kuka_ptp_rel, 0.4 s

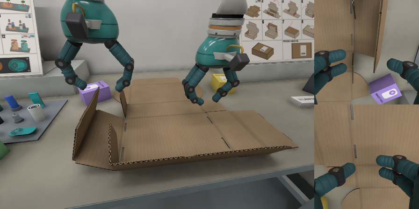R joints 95 48 -93 92 94 -69 -36, 490 -126 76, 2 0 -100, -15 99 0, 32, tips 0 -25 137, 12 21 136, -12 26 140. L joints 93 49 -80 99 91 -85 -13, 461 120 128, 0 7 -100, -13 99 6, 59, tips 0 39 137, 12 -37 138, -12 -37 138. Torso joints 479. Base. Head 0 33. Camera 197 0 253, 84 0 -55, 0 -100 0

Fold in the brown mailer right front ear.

R: PTP_REL {A1 0.18, A2 0.21, A3 0.21, A4 0.25, A5 0.20, A6 -0.23, A7 0.09}
R: GRIP(39.1)
R: SET_thumb({thumb_x 0.0, thumb_y 8.5, thumb_z -3.8})
R: SET_index({index_x 0.0, index_y -2.0, index_z -0.8})
R: SET_middle({middle_x 0.0, middle_y -7.6, middle_z -4.4})
L: PTP_REL {A1 0.13, A2 0.12, A3 0.10, A4 0.19, A5 0.07, A6 -0.12, A7 0.10}
L: GRIP(59.5)
